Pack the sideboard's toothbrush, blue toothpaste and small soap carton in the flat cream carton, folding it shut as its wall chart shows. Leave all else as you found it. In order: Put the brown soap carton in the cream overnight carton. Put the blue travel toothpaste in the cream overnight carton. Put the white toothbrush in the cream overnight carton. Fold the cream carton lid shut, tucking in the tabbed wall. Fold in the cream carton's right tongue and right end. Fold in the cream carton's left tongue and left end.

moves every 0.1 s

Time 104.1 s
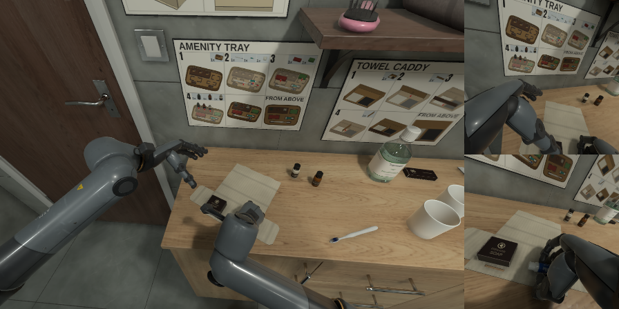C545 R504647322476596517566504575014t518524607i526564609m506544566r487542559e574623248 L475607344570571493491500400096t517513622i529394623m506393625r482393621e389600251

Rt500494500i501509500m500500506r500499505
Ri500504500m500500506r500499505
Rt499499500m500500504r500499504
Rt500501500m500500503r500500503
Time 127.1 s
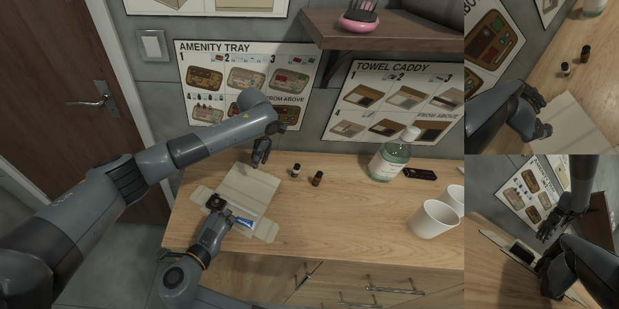C545 R493645323536570561537429560000t523544581i523545623m506544575r487540567e550625247 L524624366486592463453461421032t517479624i526428625m506435622r485427621e445581311

Ri499490495 L510515517501500499500m500498501
L507517514502500499500m500493503
R502507501 L506516510503500499500m500492503
Ri499490495 L503511505m500495501
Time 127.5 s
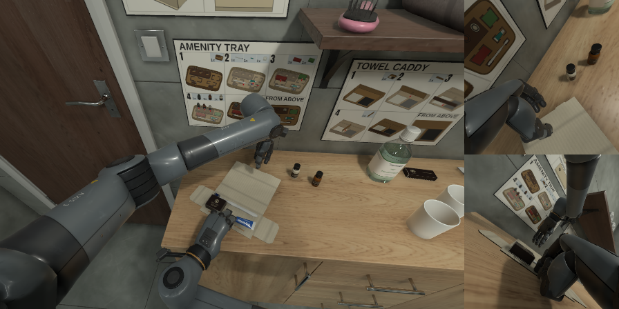C545 R493644323536570561537429560000t523544581i523545623m506544575r487540567e550625247 L527631370487593466452464420035t517479624i526428625m506429625r485427621e450581310

Ri499489494
hold
Ri499488494
Ri499489494
hold
Ri499489494 L499506500500500499500
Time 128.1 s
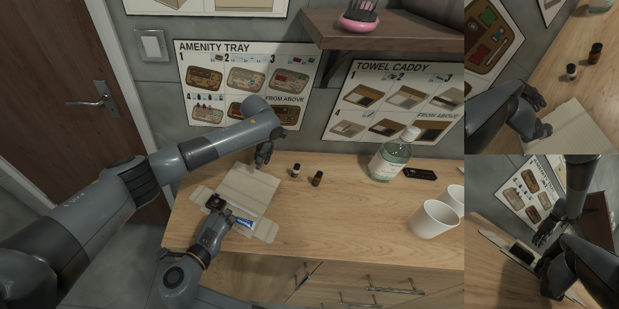C545 R493644324536570562537429559000t523544581i523544622m506544575r487540567e550625247 L527631371487593466452464420035t517479624i526428625m506428624r485427621e450582310

L498516498502500498500
L496522495503500498500
L496521493504500497500e483513494
L495516490506500496500
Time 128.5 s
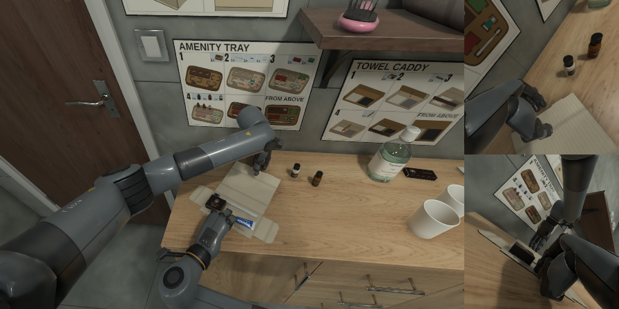C545 R493644324536570562537429559000t523544581i523544622m506544575r487540567e550625247 L525639369490595470451469418035t517479624i526428625m506427624r485427621e446586308

L492508487508500496500
L491503486510500494500
L492502487512500492500
L494499491515500490500
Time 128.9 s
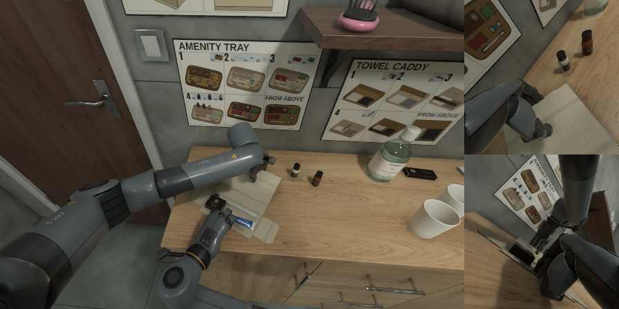C545 R493644324536570562537429560000t523544581i523544622m506544575r487540567e550625247 L523640364499599485449487415037t517479624i526425625m506427624r485427621e433593303

L496500493516500490500i500503499
L496501493516500491500
L496502493516500491500i500505499
L496503493516500490500i499506499r500502499
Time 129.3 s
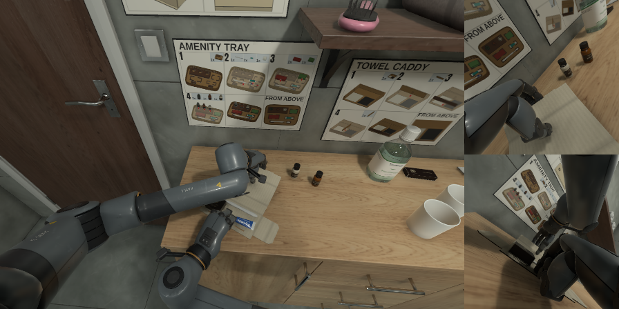C545 R493644324536570562537429560000t523544581i523544622m506544575r487540567e550625247 L521638363513599510450515415035t517478623i526424625m506427624r485426621e423600294

L496504492515500490500i499506499
L494504489512500492500i499507499
L492504485505500497500t500504500r500502500
L491504485497500502500t500503500
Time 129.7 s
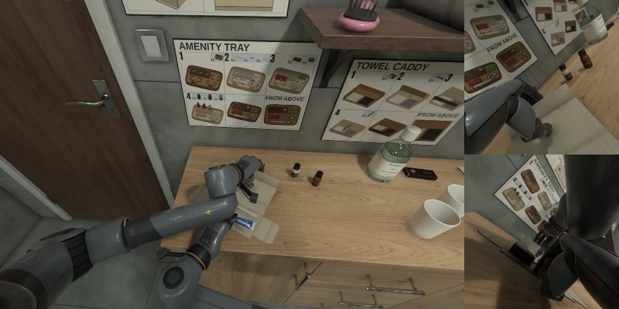C545 R493644324536570562537429559000t523544581i523544622m506544575r487540567e550625247 L519638359523594525452533419035t517479624i526427624m506427625r485426621e417607284

L491503487489500507500t500501500
L493503490484500509500e498481520
L495503493482500511500t500499500m500502500
L496504496482500511500i500505500
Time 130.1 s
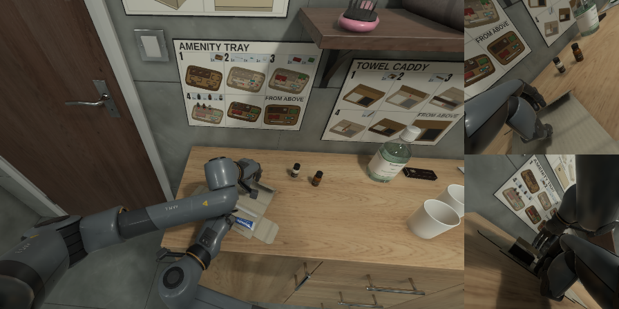C545 R493644323536570562537429559000t523544581i523544622m506544575r487540567e550625247 L516639353512599507449512415037t517480624i526428624m506424625r485428621e416601290

L497504498483500511500m500505499
R501505501 L498505500483500511500i500501500m500506499r500499500
R501499501 L499507501482500510500i500497500m500506499
R505491495 L500506501486500508500i500496500m500504499
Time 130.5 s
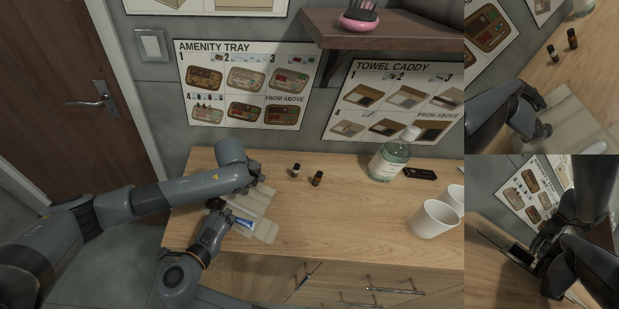C545 R493644324537570561537429560000t523544581i523541621m506544575r487540567e550625247 L515640352498598483449484415033t517479623i526431624m506429624r485428621e423595298

R512483484 L500506500492500505500
R522482476i500502502e522505477 Li500497501m500500501
R533489475i501508505e531504471 Li500496501m500499502
R541495477i501508504e537502467 L499501499497499501500i500495501m500499502
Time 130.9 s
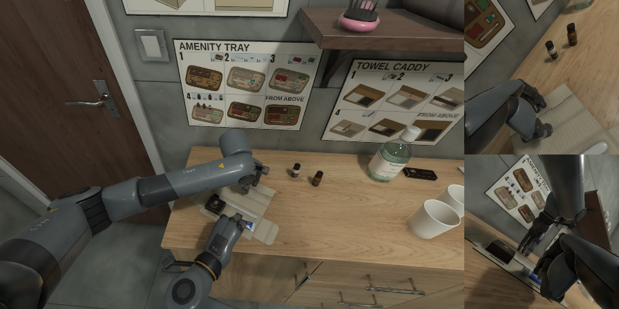C545 R502638315536571560537430561000t523543581i523544623m506544575r487540567e560627239 L516640352494597477450477417033t517479623i526430624m506430623r485427621e426594300

R543499481500499500500i500503501e536499458 L501493503493499504500m500498502
R541503489500498500500e533496459 L504484508491500506500
R537507503501496499500e533492477 L507476512491500506500i500501500
R528511512501495499500e530491495 L510476516492500504500m500498500
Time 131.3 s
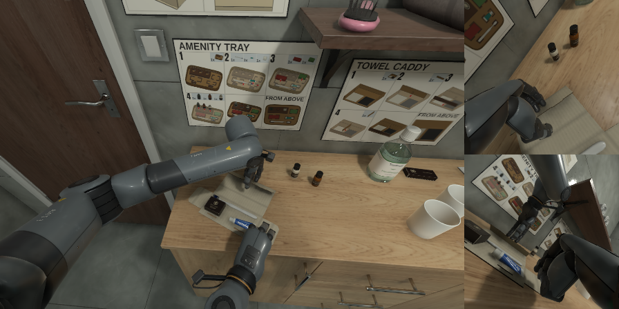C545 R519638311534571562534430562000t523543581i523547624m506544575r487540567e575625225 L517634354487593466452464420035t517479623i526426625m506428625r485427621e432589305

R519514512500496500500i500501500 L512479521494500503500
R510515507500498500500 L512485522497500502500
R504515503 L511490518
R500512500 L507494512
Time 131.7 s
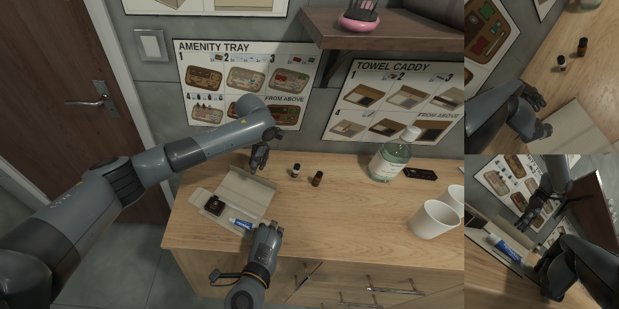C545 R525645314532571563532429563000t523543581i523547624m506544575r487540567e580623225 L522628362484590460454457422035t517479623i526427625m506427625r485427621e443582310

L503497506
Ri500499500
L500501502
hold
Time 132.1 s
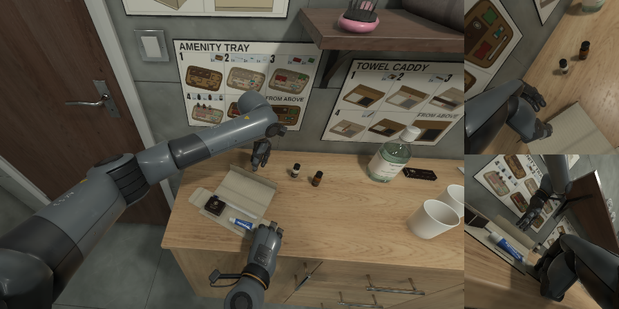C545 R524645314532570564532429563000t523544581i524550625m506544575r487540567e580623225 L523627364484591460454458422035t517479623i526427625m506427625r485427621e445581311

Ri500497499 L500504498t500505500i500495500m500495499r500495500
Ri500496498 L500510493t500511500i501490500m500490499r499489500
Ri500495498 L500515489t500516500i501485500m500485500r499485500
L500517488499499500500t500513500i501488500m500487500r499487500
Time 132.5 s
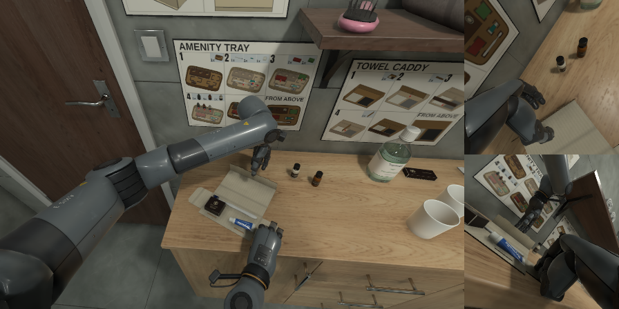C545 R524645314532570564532429563000t523544581i524549624m506544575r487540567e580623225 L522630361484591461454458422055t517489624i527418625m506418624r484417621e443583310

Ri500496499 L500515490
L498513492m500497500
Ri500495498 L497511493i500499500
R500505501i499494498 L497511494
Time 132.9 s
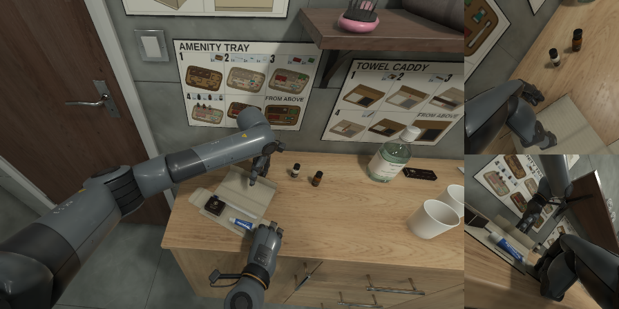C545 R524645314532570564532429563000t523544581i524550625m506544575r487540567e580623225 L522636357485590460454458422070t517496624i527411625m506410625r484410621e441587308

L496509494
L495504493
Ri499492497 L494499491499500501500
L494495490498500501500
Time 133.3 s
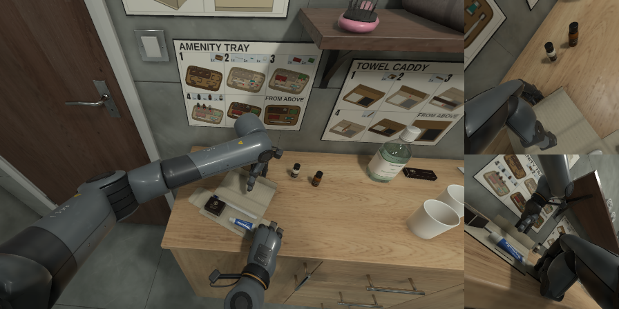C545 R524645314532570564532429563000t523544581i524549625m506544575r487540567e580623225 L520638354484590460455457422070t517497623i527410625m506409625r484410621e438589306

Ri499492497 L494491489497500502500
Ri499492497 L493488487496501502500m500502500r500501500
L493486484496501502500m500504500
L492486481496501501500i500505500m500505500
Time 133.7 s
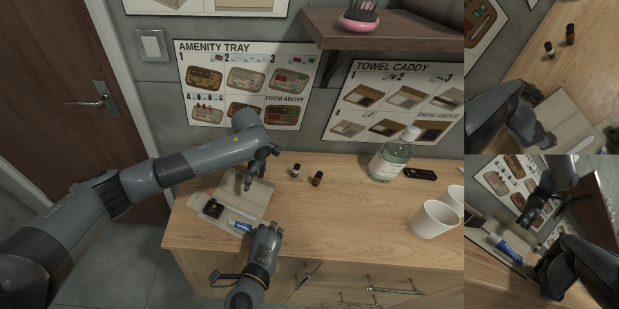C545 R524645314532570564532429563000t523544581i523546623m506544575r487540567e580623225 L516632350483589458456455423074t517497623i528406624m506406624r483408621e435588306

L492486479496501501500i499506500m500507500r500502500e488497500
L492487478495501502500i499508501r500503501
L492488478m500508501
Ri500496498 L491490479i499507501m500507501
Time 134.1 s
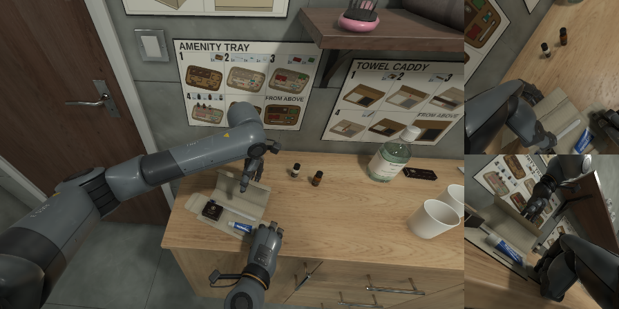C545 R524645314531570564532429563000t523543581i523546623m506544575r487540567e580623225 L513624342481588455456452424069t517497623i527411625m506411624r484411621e429586306

L491487485m500501500r500499500
L492488488
L495490491m500498500
L497495496m500498500
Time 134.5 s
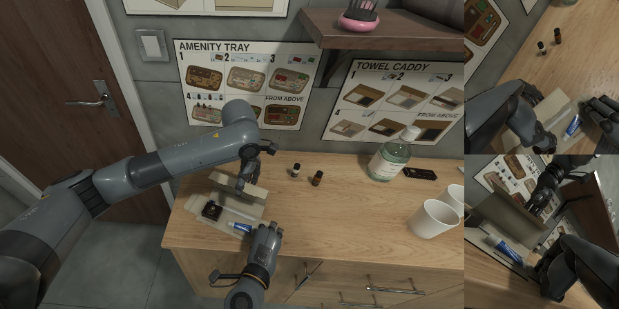C545 R524645314531570564532429563000t523543581i523546623m506544575r487540567e580623225 L510619336481587455456451425068t517496624i527412625m506412624r484410621e426586305

Li500501500m500498500
hold
Ri500496498 L501500501499500500500
Li500500501
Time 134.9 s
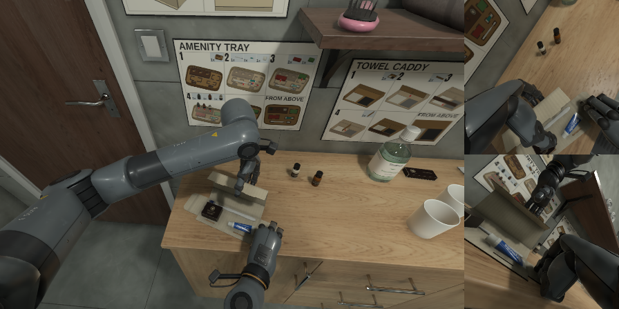C545 R524645314531570564532429563000t523543581i523546623m506544575r487540567e580623225 L509619336481587454456450425069t517496624i527412625m506410624r484410621e426586305

Ri500497498 L500501501
hold
hold
L496502497500495500500i500501500
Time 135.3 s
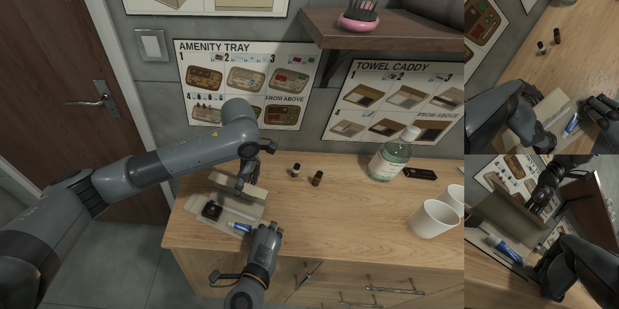C545 R524645314531570564532429563000t523543581i523546623m506544575r487540567e580623225 L509619336481587454456450425070t517496624i527410625m506410624r484410621e426586305

Ri500497498 L492502493501490500500
Ri500498498 L493502494500492500500i500502499
hold
Ri500498499
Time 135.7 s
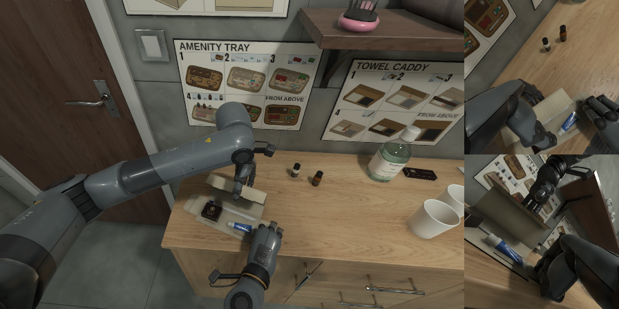C545 R524645314531570564532429563000t523543581i523546623m506544575r487540567e580623225 L507619333486587453464451421070t517496624i527411625m506410624r484410621e423588303

Ri500499499 Li500501500
hold
Ri500500499 Lt500487500i500499500r501513500
Ri500501500 Lt500472500r501513501
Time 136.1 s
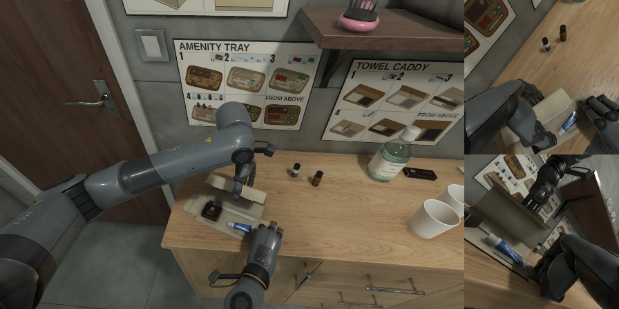C545 R524645314531570564532429563000t523543581i523546623m506544575r487540567e580623225 L507619333486587453464451421067t517494624i527411624m506410624r484412622e423588303

L500501501500500500500t500473500i499512500m500512500r501512501
Ri500502500 Lt500481500i499511502m500510502r501512500
Ri500502500 Lm500509502r501513499
Ri500502500 Li499509501m500509502r501513498
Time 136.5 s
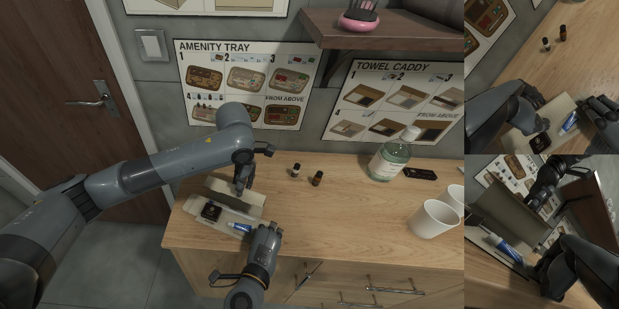C545 R524645314531570564532429563000t523543581i524547624m506544575r487540567e580623225 L507619333486587453464451421030t517467624i526420626m506420626r485427622e423588303

Ri500503500 Li499512500m500511500r501513498
Ri500503500 Li499513499m500512499r501513497
Ri500503500 Li499513498m500512498r501512498
Ri500503500 Lm500510498r501511498
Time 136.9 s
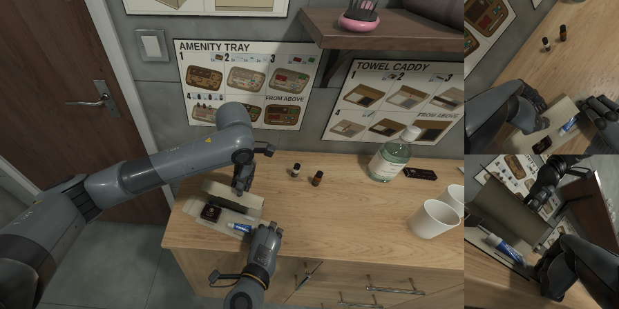C545 R524645314531570564532429563000t523543581i524548624m506544575r487540567e580623225 L507619333486587453464451421015t517466624i525435625m506434626r486441620e423588303

Ri500503500 Lm500506499r501509499
Ri500503500 Li500501500r500503500
Ri500503500 Lt500499499r500496501
Ri500503500 Lr499489502
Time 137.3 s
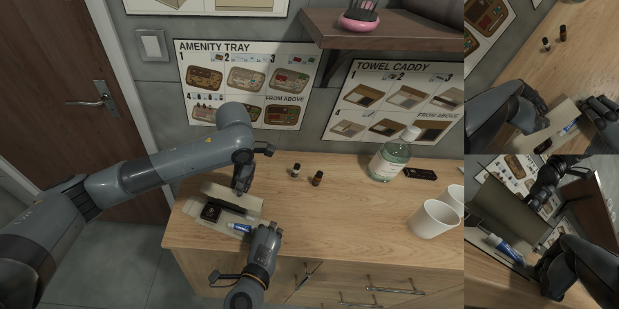C545 R524645314531570564532429563000t523543581i524549624m506544575r487540567e580623225 L507619333486587453464451421010t517466624i525439625m506440625r487446620e423588303

Ri500504500 L497502495506499498500r499490501
L493504487513498494500
L490506481517497492500r500501500
L489506480517497492500r500503500
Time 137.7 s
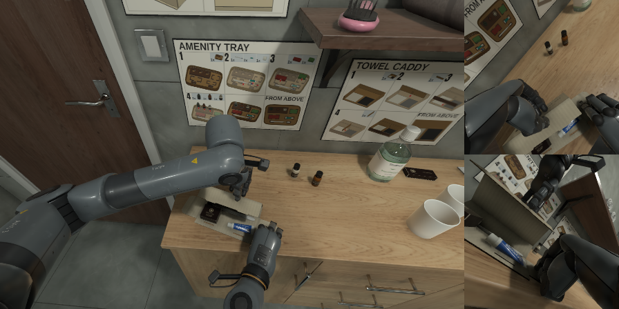C545 R524645314531570564532429563000t523544581i524549624m506544575r487540567e580623225 L505620329493594467463467413009t517465623i525439625m506439625r486436621e414591297

L490509480517498493500t500500501m500501499
L492512480518499493500m500502499
L493513481516499494500t500500501
L493513482513500494500
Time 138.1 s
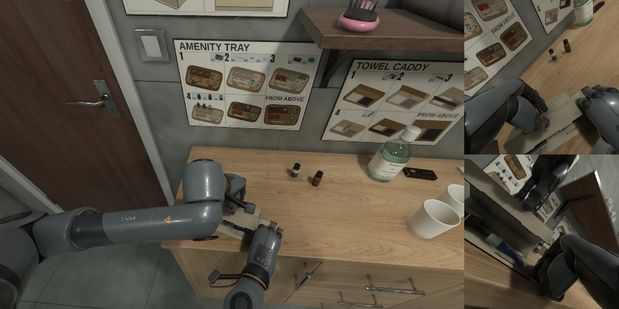C545 R524645314531570564532429563000t523544581i524549624m506544575r487540567e580623225 L502624322504600492463494407010t517466624i525439625m506440624r486439621e403595285

L494514484510500495500t501498499
L495514486507500497500t501497498m500501501
L497510492504500499500t501496497
Ri500503500 Lt501496497m500499502
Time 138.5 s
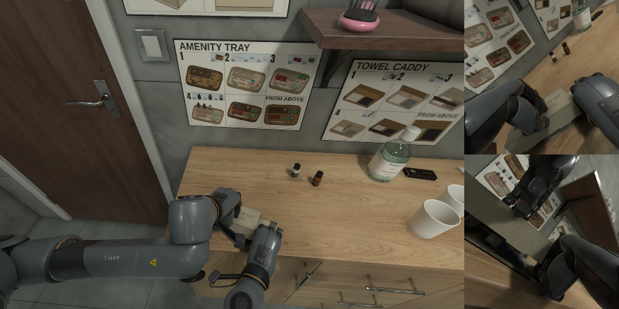C545 R524645314531570564532429563000t523544581i524549625m506544575r487540567e580623225 L500628317509600504463507407008t517464623i525439625m506441625r486439621e398597277

Ri500503500 Lt500498498m500498501
Ri500503500 Lt499501500m500496501
Ri500503500 Lt499503502m500495500
Ri500503500 L500503501m500495500
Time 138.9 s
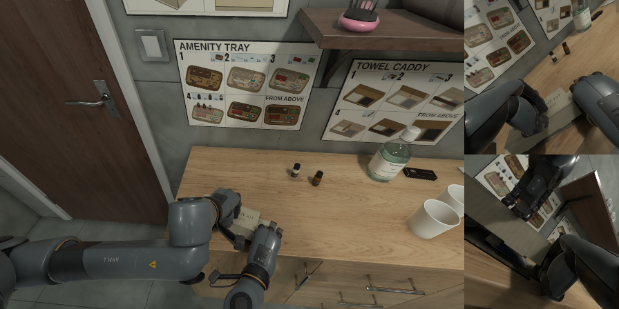C545 R524645314531570564532429563000t523544581i524549625m506544575r487540567e580623225 L500629317509600504463507407008t517464622i525439625m506439625r486439621e397597276

Ri500503500 L501506502t500502502m500497499
Ri500503500 L501508502t500502502m500501499
Ri500503500 L501507502t500502502m500503500
L500505502t500500501m500503500
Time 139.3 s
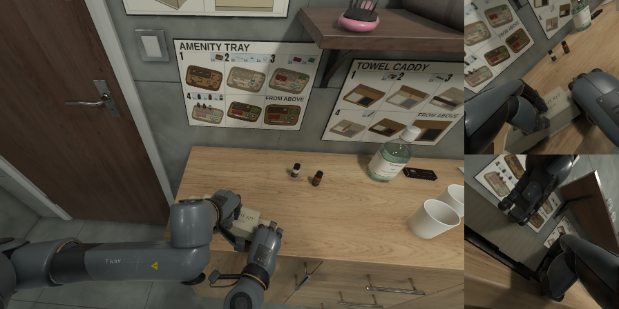C545 R524645314531570564532429563000t523544581i524550625m506544575r487540567e580623225 L500631317509600504463507407012t517467625i525439625m506437624r486439621e398597276

Lt500498500m500502500
Lt500496498
Lt500494497m500501500
Lt500495496
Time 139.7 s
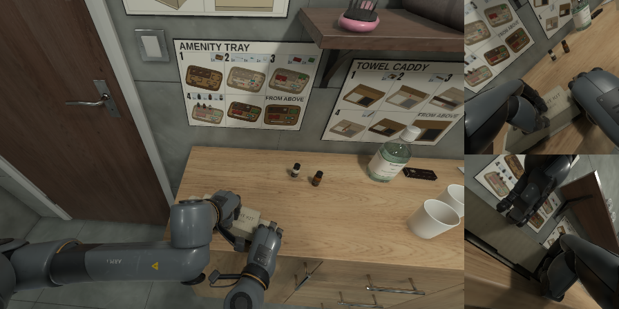C545 R524645314531570564532429563000t523544581i524550625m506544575r487540567e580623225 L500631317509600504463507407008t517464623i525439625m506439624r486439621e397597275

L501501502t501495495m500502500
L502502503t501499497
Ri500503500 L502502504t500502501m500502501
Ri500503500 L502501505t500504503m500500501
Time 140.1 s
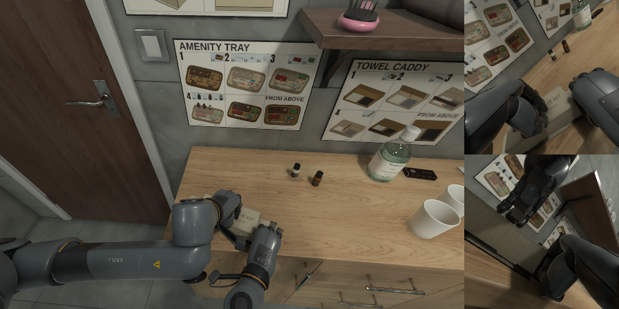C545 R524645314531570564532429563000t523544581i524550625m506544575r487540567e580623225 L500632318509600504463507407006t517463621i525439625m506442624r486439621e398598276

Ri500503500 L502501505t499503503m500497502e500497503
Ri500503500 Lt499503503m500496501e499497502
Ri500503500 Lt499503503m500498500
Ri500503500 Lm500500499
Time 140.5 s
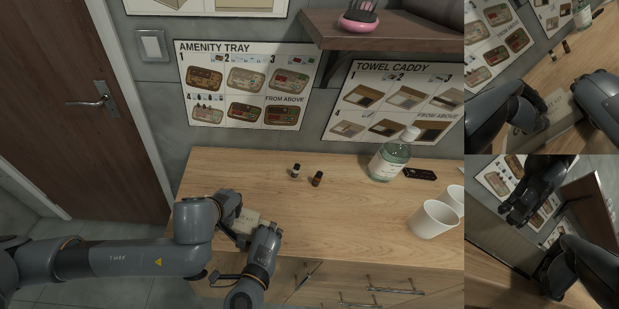C545 R524645314531570564532429563000t523544581i524550625m506544575r487540567e580623225 L501632319509600504463507407011t517466625i525439625m506439625r486439621e398597277

Ri500503500 Lt500501501
Ri500503500
Ri500503500 Lt500515500
Ri500503500 Lt503519500
Lt505520499
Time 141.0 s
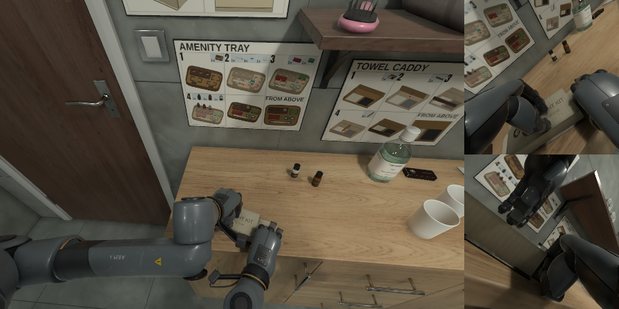C545 R524645314531570564532429563000t523544581i524550625m506544575r487540567e580623225 L501632319509600504463507407018t517474625i525439625m506440625r486439621e398597277

Lt505524498
Lt502519498
Ri500502500 Lt496511498
Ri500502500 Lt495498500
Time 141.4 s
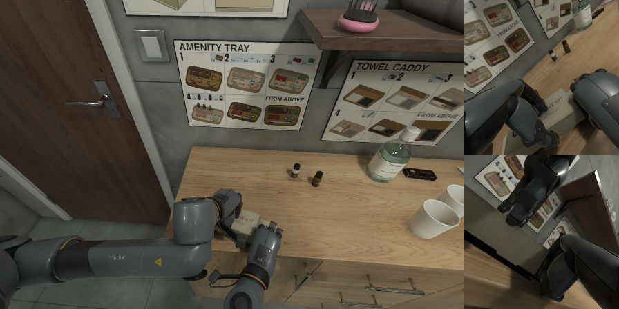C545 R524645314531570564532429563000t523544581i524550625m506544575r487540567e580623225 L500632319509600504463507407042t521498623i525439625m506440625r486439621e398597277

Ri500502500 Lt495492501
Ri500502500 Lt498492501
Ri500502500 Lt499495500
Ri500502500 Lt500497500
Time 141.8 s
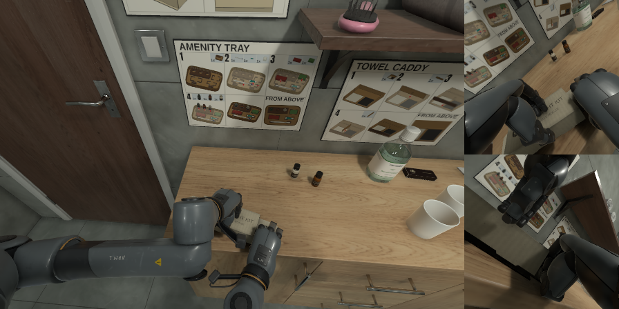C545 R524645314531570564532429563000t523544581i524550625m506544575r487540567e580623225 L500632319509600504463507407033t516489624i525439625m506440625r486439621e398597277

Ri500502500
Ri500502500
Ri500502500 L500501501502500499500
Ri500502500 L500503500508500497500
Ri500502500 L499504499513499495500m500499501
